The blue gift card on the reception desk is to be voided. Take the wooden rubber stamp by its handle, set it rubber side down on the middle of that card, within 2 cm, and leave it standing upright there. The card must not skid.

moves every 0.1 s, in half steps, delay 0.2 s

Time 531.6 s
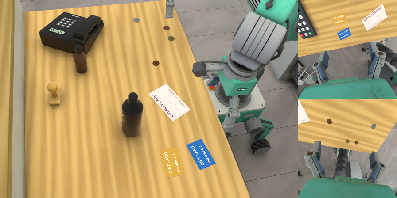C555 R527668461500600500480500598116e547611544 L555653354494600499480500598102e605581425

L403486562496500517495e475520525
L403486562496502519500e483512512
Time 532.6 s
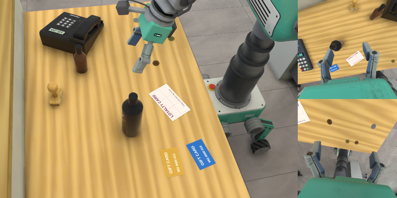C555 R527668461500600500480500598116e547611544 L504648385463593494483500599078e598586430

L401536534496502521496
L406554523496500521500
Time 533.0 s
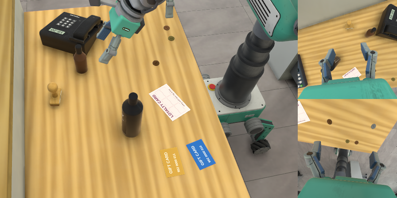C555 R527668461500600500480500598116e547611544 L480653394449586493484499599070e589593428

L421578499496502521500
L423578497496502521500
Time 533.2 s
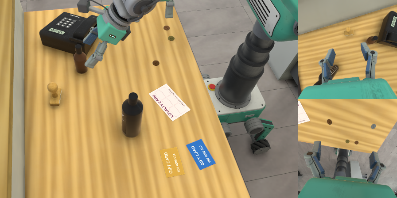C555 R527668461500600500480500598116e547611544 L471661396444582492484499599070e583599428

L425574495496502519500
L433564494496500517500
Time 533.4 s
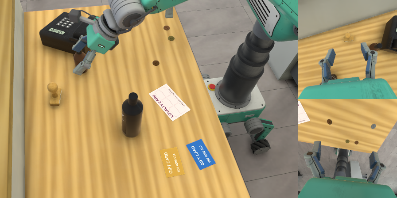C555 R527668461500600500480500598116e547611544 L463669396438578491485499599070e578605425

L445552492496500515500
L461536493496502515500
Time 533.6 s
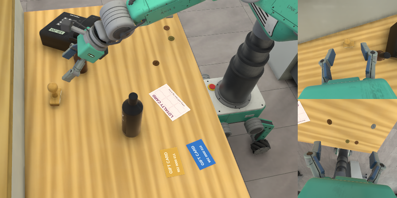C555 R527668461500600500480500598116e547611544 L455677396434574491486499599070e572613423

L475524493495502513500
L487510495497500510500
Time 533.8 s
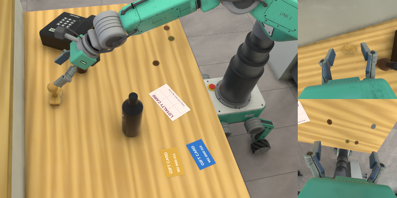C555 R526668461500600500480500598116e547611544 L449683395430571490486500599070e568621421

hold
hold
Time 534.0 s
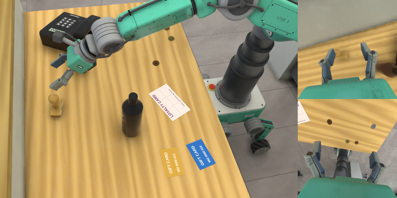C555 R527668461500600500480500598116e547611544 L446685394427568490487500599070e567624420

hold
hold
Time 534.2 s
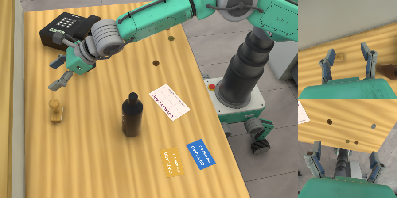C555 R527668461500600500480500598116e547611544 L446685394426567490486500599070e566625419

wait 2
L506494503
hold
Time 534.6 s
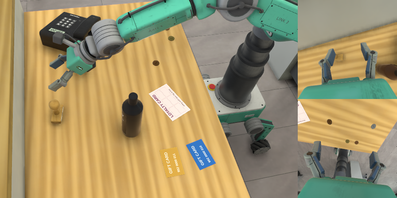C555 R527668461500600500480500598116e547611544 L446685394426567490486500599070e566625419

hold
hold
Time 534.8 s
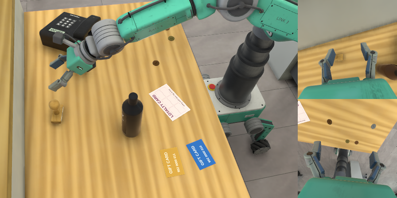C555 R527668461500600500480500598116e547611544 L446685394426567490486500599070e566625419

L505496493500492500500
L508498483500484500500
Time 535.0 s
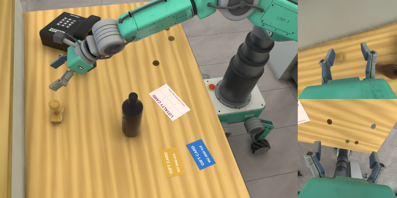C555 R527668461500600500480500598116e547611544 L446685394426567490486500599070e567624419

L512500466500476500500
L515500452500472500500
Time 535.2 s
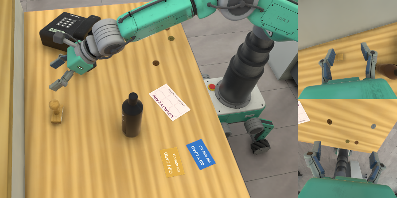C555 R527668461500600500480500598116e547611544 L447685394426567488485500599070e567624420

L516500448500470500500
L517500454500470500500
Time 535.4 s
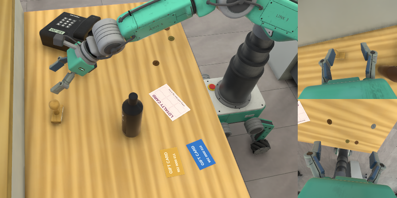C555 R527668461500600500480500598116e547611544 L447685390428567483477500597070e566625422

L512498468500474500500
L510498481500478500500
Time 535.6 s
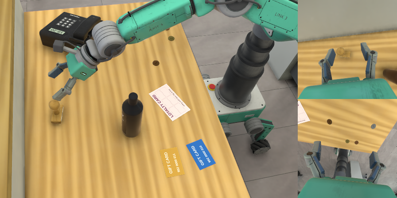C555 R527668461500600500480500598116e547611544 L448686386429567477469500595070e565627424

L507496491498486500500
hold
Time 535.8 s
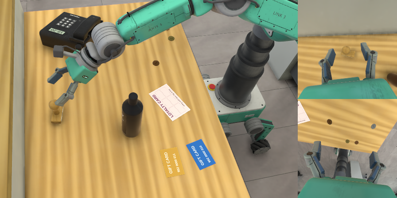C555 R527668461500600500480500598116e547611544 L450686381433567469457499590070e565630426

hold
hold
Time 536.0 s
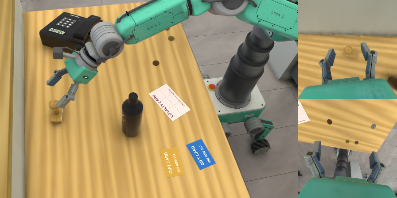C555 R527668461500600500480500598116e547611544 L450686379435567465452500588070e564631428

hold
L500506500500500500493
L496518496500500500487
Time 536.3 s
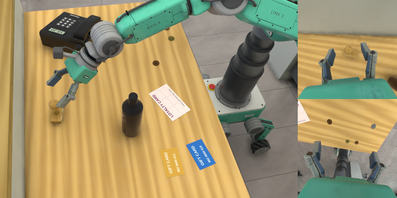C555 R527668461500600500480500598116e547611544 L450686379435567464452500588070e564632428

L491534493
L489544491500500500482
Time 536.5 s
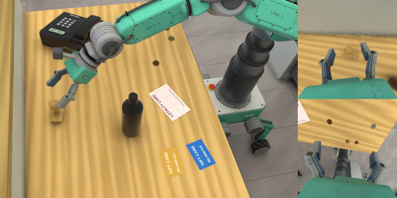C555 R527668461500600500480500598116e547611544 L450687379435567464452500588070e564632428

R502498502 L489542491
L491534493
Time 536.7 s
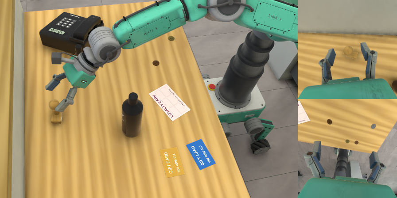C555 R527668461500600500480500598116e547611544 L448691378435567464452500588063e563636426

L496520496500502502500
L498512500
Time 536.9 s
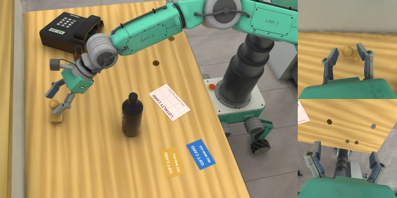C555 R527668461500600500480500598116e547611544 L447696377435567464452500588052e561640424

L502502500
hold
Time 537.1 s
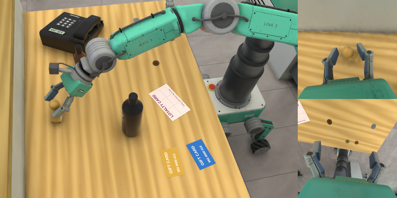C555 R527668461500600500480500598116e547611544 L446699377435567465452500588052e561643423

L504494502
L504494504500500500460
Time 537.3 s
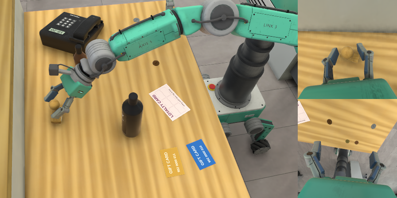C555 R527668461500600500480500598116e547611544 L446699376435567465452500588052e561644422

L504496502500500500460
L504496502500500500460
L504496502500500500460
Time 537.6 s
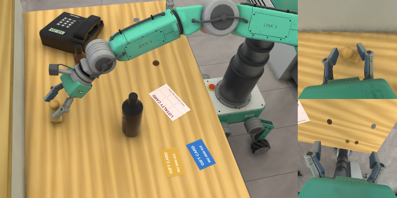C555 R527668461500600500480500598116e547611544 L446699377435567465452500588052e561644422

L504494502500500500473
hold
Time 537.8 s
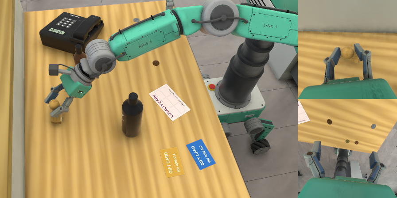C555 R527668461500600500480500598116e547611544 L445699376435567465452500588027e561644422

hold
hold
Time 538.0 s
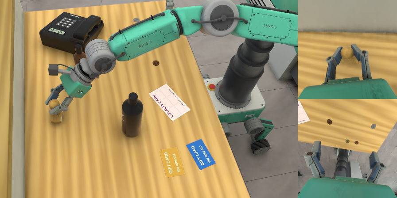C555 R527668461500600500480500598116e547611544 L445699376435567465452500588023e561645422

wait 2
L506494503
hold
L506494503
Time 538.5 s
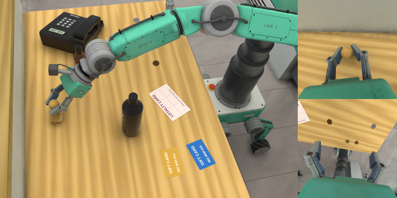C555 R527668461500600500480500598116e547611544 L445699376435567465452500588023e561645421

hold
hold
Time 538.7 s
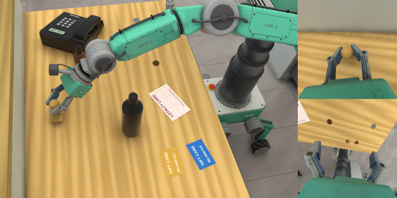C555 R527668461500600500480500598116e547611544 L446699376435567465452500588023e561644422

hold
hold
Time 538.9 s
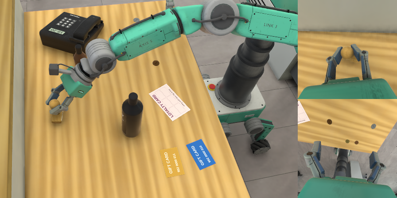C555 R527668461500600500480500598116e547611544 L446699377435567465452500588023e561644422

Le500506482
Le501500474
Le501500472
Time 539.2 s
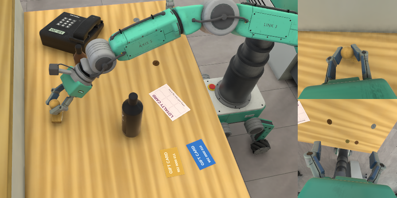C555 R527668461500600500480500598116e547611544 L446699377435567465452500588023e561644422

Le501502474
Le501504472
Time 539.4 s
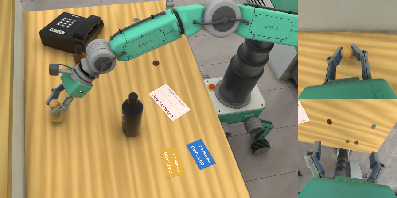C555 R527668461500600500480500598116e547611544 L446699377435567465452500588023e561642420

Le499506472
Le499508474
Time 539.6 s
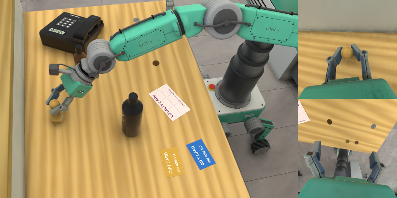C555 R527668461500600500480500598116e547611544 L446699376435567465452500588023e561641418

Le501508472
Le500510470
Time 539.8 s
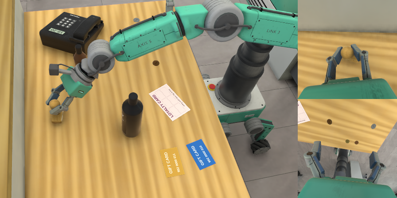C555 R527668461500600500480500598116e547611544 L446699377435567465452500588023e562640416

L504496502e501512472
Le501514472
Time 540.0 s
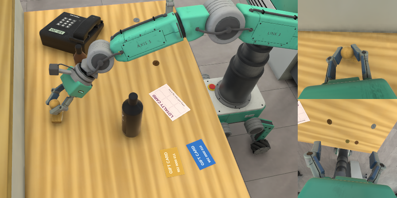C555 R527668461500600500480500598116e547611544 L446699377435567465452500588023e562639414

Le501514472
Le501516472
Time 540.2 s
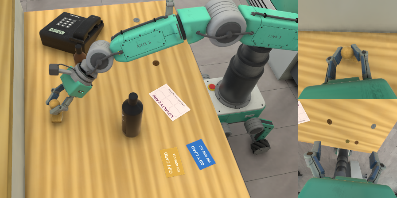C555 R527668461500600500480500598116e547611544 L446699376435567465452500588023e562639411

Le501518472
Le501520472
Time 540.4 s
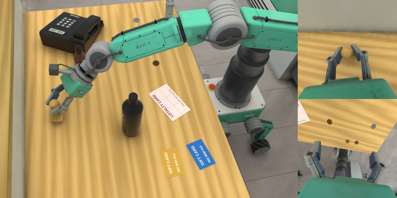C555 R527668461500600500480500598116e547611544 L446699376435567465452500588023e563639408

Le501520472
Le501522472
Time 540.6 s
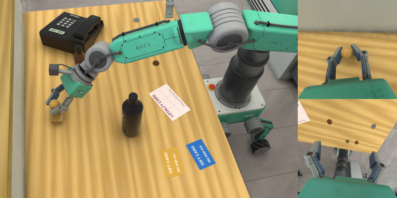C555 R527668461500600500480500598116e547611544 L446699376435567465452500588023e563639406

Le501526472
Le501528474
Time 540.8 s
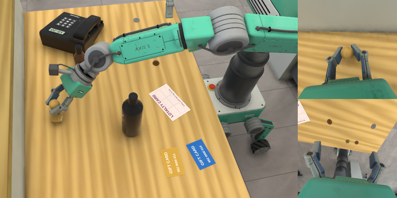C555 R527668461500600500480500598116e547611544 L446699376435567465452500588023e564639403

Le501530476
Le499530478
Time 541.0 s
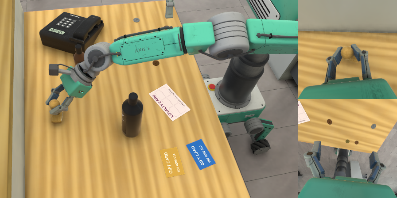C555 R527668461500600500480500598116e547611544 L446699376435567465452500588023e564640400

Le500532480
Le500534482
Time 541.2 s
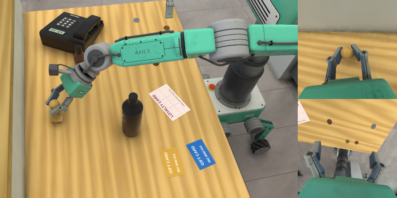C555 R527668461500600500480500598116e547611544 L446699376435567465452500588023e564642397

L504488504
L504474504e498510498
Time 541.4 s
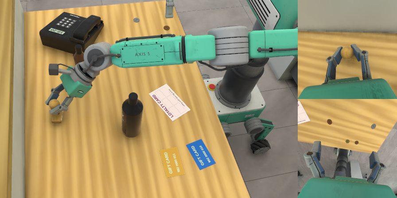C555 R527668461500600500480500598116e547611544 L446699376435567465452500588023e565644394

L515452508e507482489
L532436514
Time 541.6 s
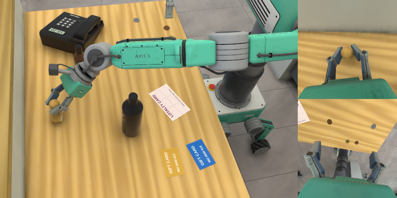C555 R527668461500600500480500598116e547611544 L446698376435567465452500588023e565645392

L555432524
L583444535
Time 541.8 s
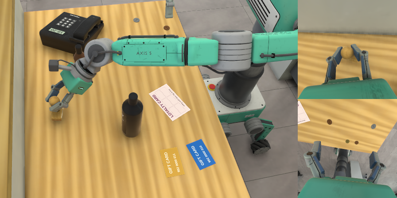C555 R527668461500600500480500598116e547611544 L447693377435567465452500588023e566643390

L601468540e557416455
L610484544e554432459
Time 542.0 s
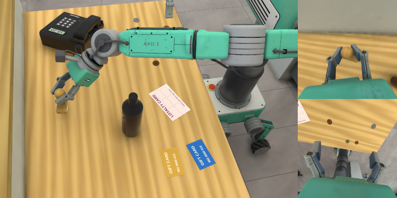C555 R527668461500600500480500598116e547611544 L453687379434567465452500588023e570634386

L610496544e551444468
L610498544e547450474
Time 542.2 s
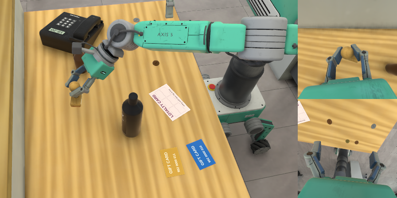C555 R527668461500600500480500598116e547611544 L464684384434567465453499588023e577623382

L608500542e544458479
L608498544e542464481
